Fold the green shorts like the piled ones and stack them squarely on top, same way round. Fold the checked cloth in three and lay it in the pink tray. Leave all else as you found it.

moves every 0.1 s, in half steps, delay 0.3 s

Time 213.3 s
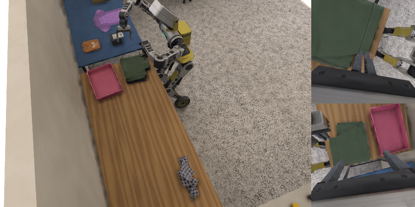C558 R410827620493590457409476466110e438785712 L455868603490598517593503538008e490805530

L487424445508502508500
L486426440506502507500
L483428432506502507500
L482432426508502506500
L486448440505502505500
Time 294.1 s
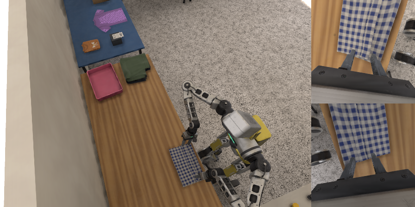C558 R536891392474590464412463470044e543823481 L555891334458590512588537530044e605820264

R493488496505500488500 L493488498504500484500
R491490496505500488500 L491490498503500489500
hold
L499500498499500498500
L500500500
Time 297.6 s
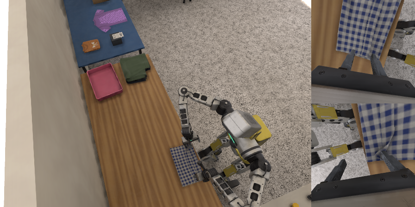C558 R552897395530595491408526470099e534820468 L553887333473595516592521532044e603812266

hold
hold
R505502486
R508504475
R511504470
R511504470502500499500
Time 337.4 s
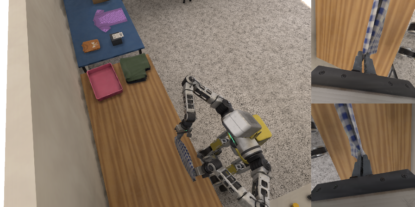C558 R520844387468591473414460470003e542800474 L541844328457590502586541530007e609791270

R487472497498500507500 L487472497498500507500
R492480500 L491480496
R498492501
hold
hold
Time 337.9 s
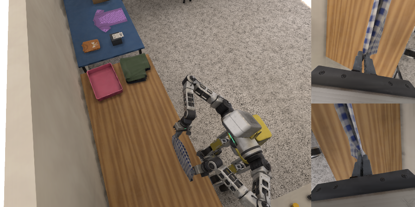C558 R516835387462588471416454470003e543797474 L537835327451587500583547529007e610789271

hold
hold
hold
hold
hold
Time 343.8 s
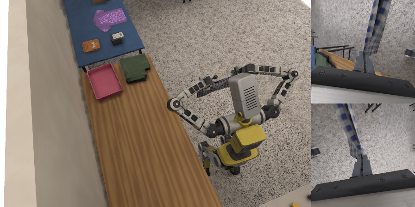C558 R632834514472588540474453585003e718797483 L572834495502587549526547416004e513788425

B553500500
B557500499
B561500499
B564500500
B567500500
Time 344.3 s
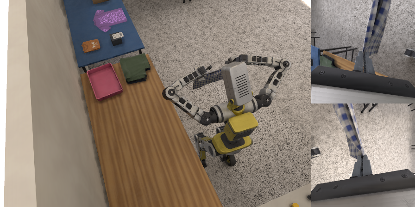C558 R625834537472588540474453585003e711797507 L564834519502587549526547416004e506788448

B569500499
B571500499
B573500500
B574500500
B575500499
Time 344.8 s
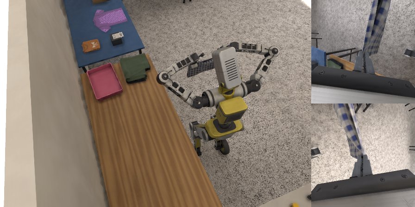C558 R615834571473588540474454585003e701797540 L555834552502587549525547415004e496788482

B575500499
B575500500
B574500500
B574500499
B572500499
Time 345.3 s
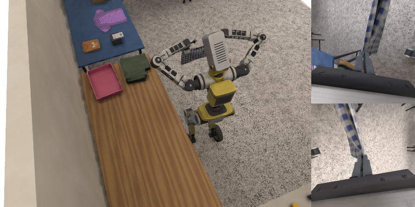C558 R604835609473588540474454585003e690797578 L543834591502587549525547415004e484788521

B571500500
B568500500
B566500500
B563500499
B560500499
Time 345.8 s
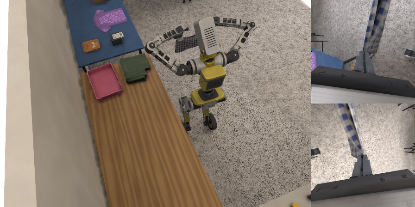C558 R593835647473588540475454585003e679797616 L532834628502587549525547415004e473788558

B556500500
B552500500
B548500500
B543500499
B538500500
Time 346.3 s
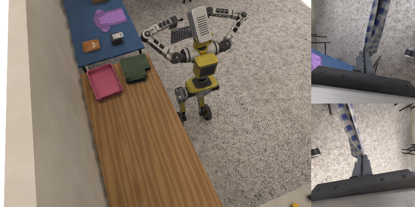C558 R584835679473588540475454585003e669797648 L523835661502587549525547415004e464788591

B533500500
B529500500
B523500499
B518500500
B512500500
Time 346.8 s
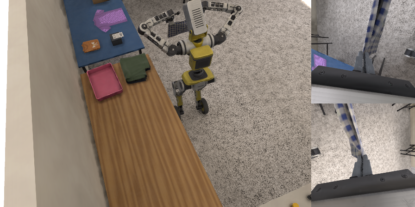C558 R577835701473588540475454585003e663797669 L517835682502587549525547415004e457788612

B506500500
B502500501
B501500506
B502500513
B504500520
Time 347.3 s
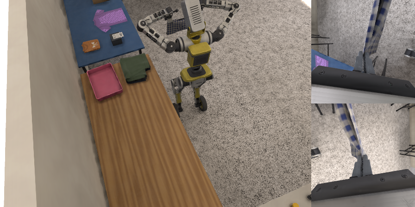C558 R575835709473588540475454585003e661797677 L514835691502587549525547415004e455788621

B506500527
B507500533
B508500539
R498500499 L498500499 B509500545
B511500551
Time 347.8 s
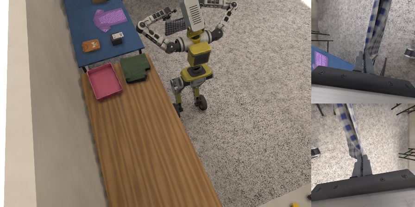C558 R568835710471588538470453583003e656797684 L509834688499587549530547417004e453788615

R498500501500498500500 L498502499500498500500 B512501557
B512501562
R500500500 L500500500 B513501566
B514501570
B515501574
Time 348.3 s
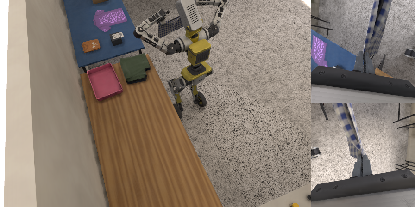C558 R545835713464588532456454577003e636797702 L491835681490587548544547424004e449789599

B515501577
L499500498 B516501580
B516501582
B517501584
B517501585
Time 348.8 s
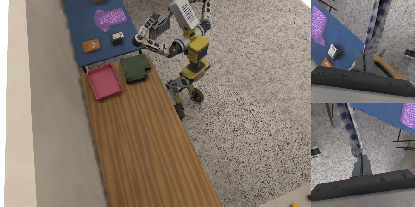C558 R512835709457588521437454562003e602797723 L467835664478587544563547438004e449788574

B517502586
R499500498 B517502586
B517501585
R500500500 B516501583
B516501582
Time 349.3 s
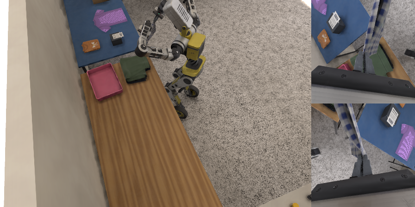C558 R475835693452588507421454539003e556797734 L446835636465587535579547461004e457789545

B516501580
B516501577
B515501573
B514501570
B513501566
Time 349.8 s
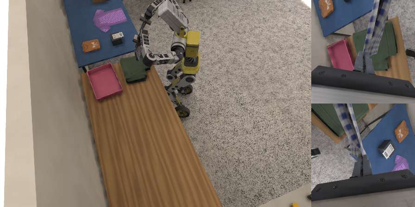C558 R445835667452588492412454513003e510797731 L435835604456587523587547487004e473789521

B512501561
B511501556
B510500551
R501500502 B509500545
B508500539
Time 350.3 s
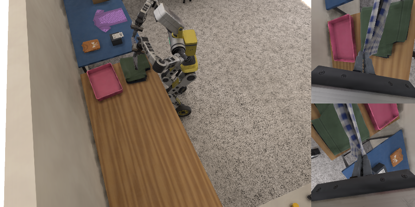C558 R427835639456588480412454490003e473797718 L434835576452587511588547510004e492789505

B506501533
B505500526
L501500502 B504500519
R501500502 L499500502 B503500512
R501500504 L499500502 B501500506
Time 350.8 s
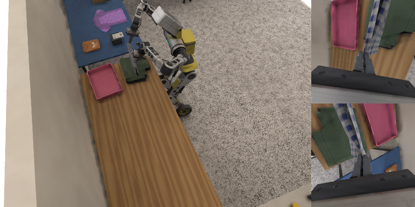C558 R420835620460588473415454476003e453797705 L437835559451587503585547524004e505789498

R501498502 B507500502
B520500500
R496502499500500500500 B532500499
B535500500
B525500500
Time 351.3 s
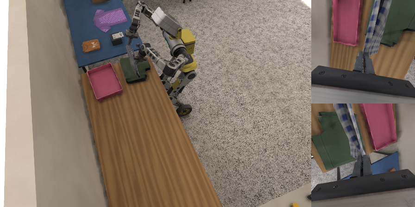C558 R418834615461587472416453473003e447797702 L438834555451587501584547527004e508788497

hold
L504496501
hold
hold
hold
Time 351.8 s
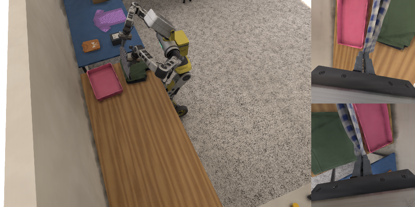C558 R404835611461588472416454473003e435797698 L424835551451587501584547527004e495788493

hold
hold
hold
hold
hold
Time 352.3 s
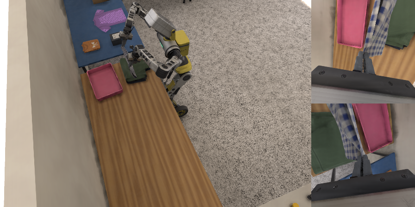C558 R406835611461587472416453473003e436797698 L425835551451587501584547527004e496788493

hold
hold
hold
hold
hold
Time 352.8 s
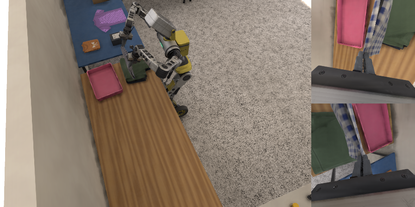C558 R406835611461587472416453473003e435797698 L425835551451587501584547527004e496788493

hold
hold
hold
hold
hold
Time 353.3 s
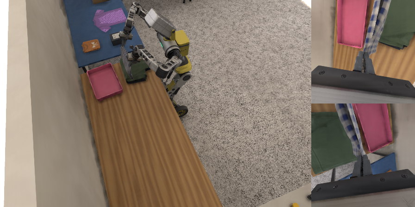C558 R406835611461587472416453473003e435797698 L425835551451587501584547527004e496788493

hold
hold
hold
hold
hold
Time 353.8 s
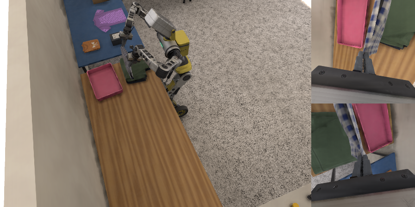C558 R406835611461587472416453473003e435797698 L425835551451587501584547527004e496788493

hold
hold
hold
hold
hold
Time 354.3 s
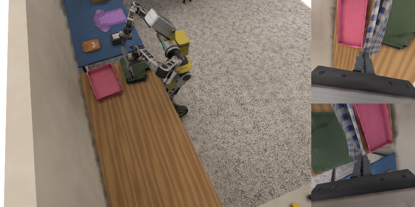C558 R406835611461587472416453473003e435797698 L425835551451587501584547527004e496788493

hold
hold
hold
hold
hold
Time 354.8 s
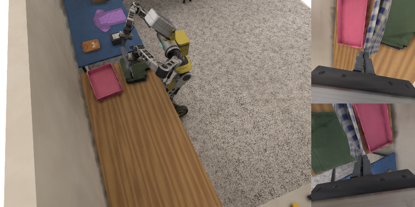C558 R406835611461587472416453473003e435797698 L425835551451587501584547527004e496788493

hold
hold
hold
hold
hold
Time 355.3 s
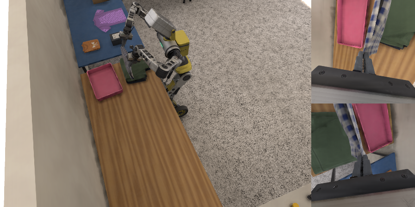C558 R406835611461587472416453473003e435797698 L425835551451587501584547527004e496788493

hold
hold
hold
hold
hold
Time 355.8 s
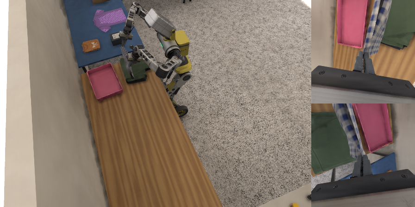C558 R406835611461587472416453473003e435797698 L425835551451587501584547527004e496788493

hold
hold
hold
R493500498499498502500 L494500500
R484500496 L485500498499500502500
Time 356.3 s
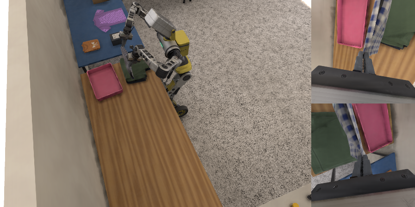C558 R406835611461587472416453473003e435797698 L425835551451587501584547527004e496788493

R476500496499498504500 L478500496497498505500
R471500493497498505500 L474500495498498507500
R464500491498498507500 L469500492498498507500
R458502491498498509500 L462500492498498507500
R452502490498498509500 L458502491498498509500
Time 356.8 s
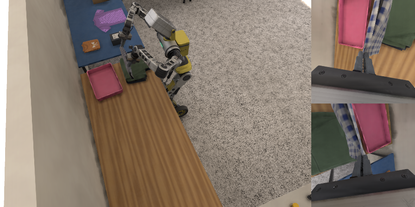C558 R403835611459586470417451473003e435798698 L422835550450586500583549527004e494788494

R447500490496498509500 L454502490496498509500
R444500484497496511500 L449500487497496511500
R439502483495496512500 L446500486497496511500
R435502482495496512500e489504484 L443502482497496511500e480502512
R433502481495496514500 L439502481495496512500e479502514
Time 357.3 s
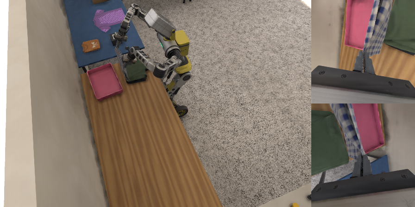C558 R391835608454583468421445473003e433800695 L412835548444583497579555527004e490790495

R430502478495496514500 L437502482495498514500e477506515
R427504476494498514500 L436504480494498514500
R427502474494498514500 L435504476494496516500
R427504474494496516500 L433504475494496516500
R426506471494496516500 L432506473495496514500
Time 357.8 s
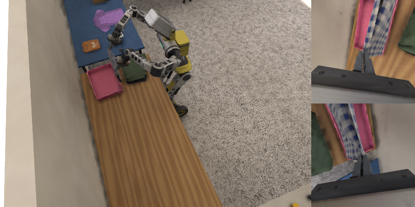C558 R373836603447576463428436472003e429802690 L396835544436576492572564527004e484791499

R423506469494496516500 L432508473494496514500
R423508467494496516500 L432510471494496516500
R424512465492496517500 L431512469494496516500
R426518464492496515500 L435518466494496514500
R428520466494496514500e485522446 L437520467494496514500e472522520
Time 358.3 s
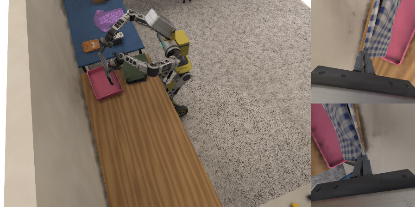C558 R353837595439567457438426473003e424806681 L378837537427566486562574526004e477795503

R435522468494498514500 L442522470494496514500
R440522471494498514500 L446522471495498514500
R447524473495498512500 L452526476495498512500
R454524477494500510500 L457526479494498510500
R462526481494500510500 L464528483496500509500
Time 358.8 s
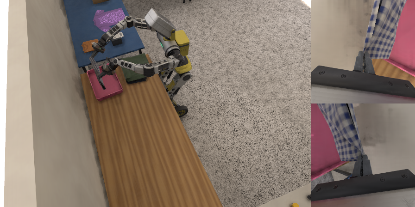C558 R334842586433556452449417476003e419813667 L361842529419555479551583523004e469802508

R469530486496500509500 L471530485498500509500
R474534488498500507500 L475534486498500507500
R478534489497500505500 L478534489497500505500
R481532493497500505500 L483532492497500505500
R486530494 L486530494
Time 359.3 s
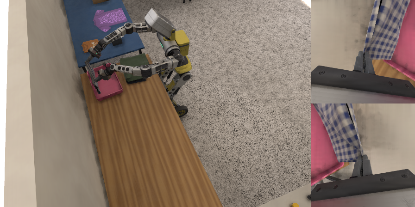C558 R323849581429548449457412479003e418821654 L350849523415547477543588521004e464811513

R488524495499500502500 L490524494499500502500
R493518496499502502500 L493518496499500502500
R496508499499502502500
R498502501
R500500500 L500498500
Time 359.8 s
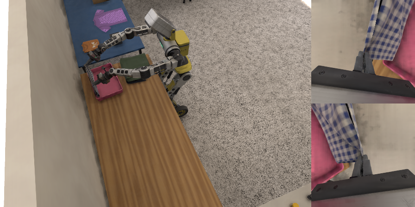C558 R318858578427544448460411480003e419829645 L345858521413544476540589519004e461817516

hold
hold
hold
hold
L500500500
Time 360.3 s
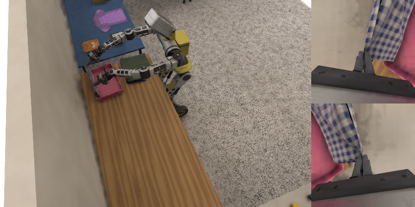C558 R318859578426543448460410481003e420829644 L345859521413543476540590519004e460818516

hold
hold
hold
hold
R500506500 L500506500
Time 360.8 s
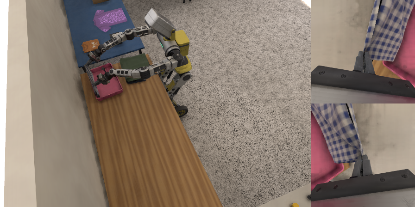C558 R318859578426543448460410481003e420829644 L345859521413543476540590519004e460818516

R499512502 L500514500
R499518502 L501518502
R501518502500500500500 L501518504502500499500
R503520503501500498500 L503520503
R505520505 L505520503501500498500
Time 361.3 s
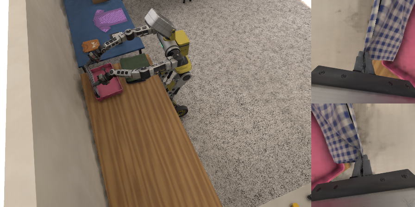C558 R317861578426543448460410481003e420830644 L345861521413543476540590518004e460819516

R508520506501500498500 L507520504
R510520508501500496500 L512520507501498496500
R517520510502500493500 L517520510502498493500
R522520513504500493500 L522520511504500493500
R525520514504500493500 L524520512504500493500e508492490
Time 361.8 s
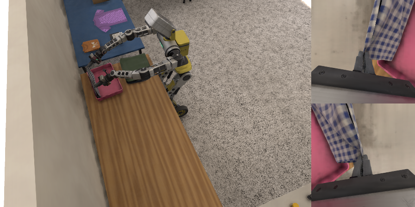C558 R319866579427546448458411480003e420832645 L346866522414545477541589520004e460822516

R524520512504500493500 L524522510504500493500
R524522512504500491500 L524522512504500491500
R524522512504500491500 L526522512506500490500
R526524513506500490500 L526524512506500490500
R526524512506500490500 L526524512505500488500
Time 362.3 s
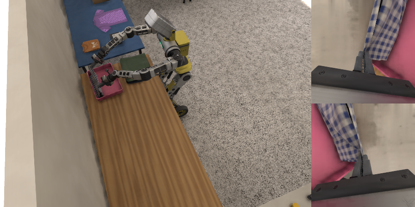C558 R325871583431552450452415477003e419831654 L352872525417552478547585523004e462821514

R526524512505500488500 L526526512505500488500
R526526513505500488500 L526524512505500488500
R526526513505500488500 L526526513505500488500
R526526513505500488500 L526524512506500490500
R526524513506500490500 L526526512506500490500
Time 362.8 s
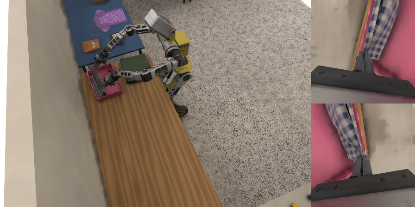C558 R332878586436561453444421474003e418831660 L359878528423561481555579527004e463821511

R526524512506498490500e502494514 L526526512505500488500
R524524512505500488500 L526526513505500488500
R524524512505500488500 L524524512504500491500
R526526512506500490500 L524524510504500491500
R524524510506500490500 L522522511506500490500
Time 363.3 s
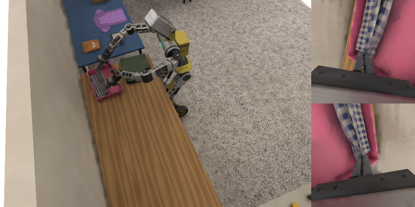C558 R339885589443569455437428470003e419830664 L366885532429569484563572530004e464821509

R521522509506500490500 L522522511506500490500
R519522509504500491500 L519522509504500491500
R519522509504500491500 L519522507504500491500
R517520510504500491500 L517520508504500491500
R515518508504500491500 L517518508504500491500
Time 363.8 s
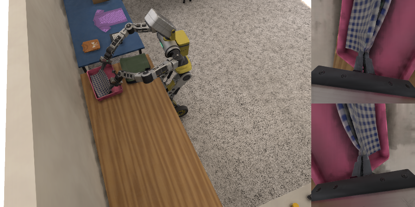C558 R345891592449575459431435467003e419830667 L372891535436575487569565533004e465822508

R514518506504500493500 L515518508504500493500
R512516505504500493500 L512516507504500493500
R512514505504500493500 L509514504503500495500
R509512504503500495500 L507512504503500495500
R509512504503500495500 L507512504
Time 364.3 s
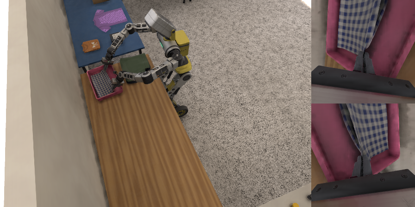C558 R349896594455580461426442465003e419832668 L376896537442581490574558535004e465824508

L505506503501500498500
hold
R500500500
hold
L500500500
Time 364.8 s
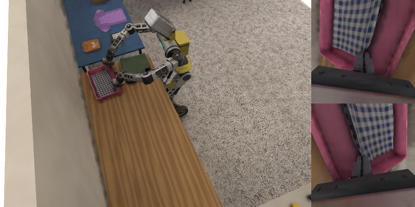C558 R351899595458583463424446464003e419832668 L378899538444583491575555536004e465825508

R502500501501500498500 L502500501499500498500
R505502503501500496500 L507500502500500494500
R505500503502500493500 L507500504502502491500
R507502504504500491500 L507500504504500491500e499492502
R507500504506500490500 L507502504506500490500
R507500504506500490500 L507502504506500490500
R505500505504500493500 L507502502504500493500
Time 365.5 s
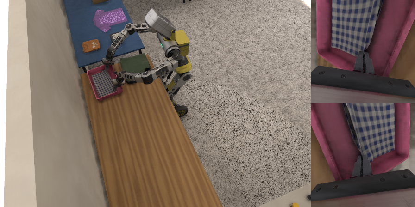C558 R352899596461585464422449463003e419832667 L379899538448585492578551536004e465825508

R505502503502500493500 L505500503503500495500
hold
hold
hold
R502500501500500500512 L501502498499500498512
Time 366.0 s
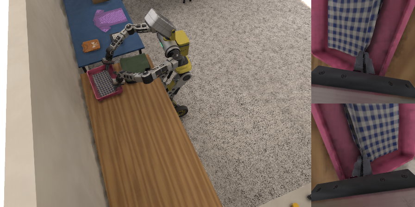C558 R353899596467589467419456462003e419832666 L381899539454589496581544538004e465824509

hold
hold
hold
hold
hold
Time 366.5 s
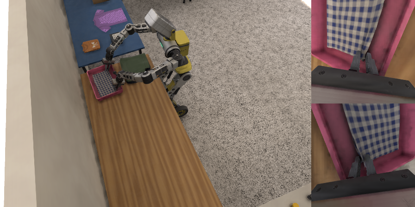C558 R354899597468589467419456462015e419832666 L381899539455589495582544538016e465824509

R502498501 L502498501
R505496503 L505496503
R510492506 L509490504
R512488507 L512488505
R514482506 L514482506
R514478506502500499500 L515478508
R514472506 L512472507
R512466505501500498500 L512468505501500498500
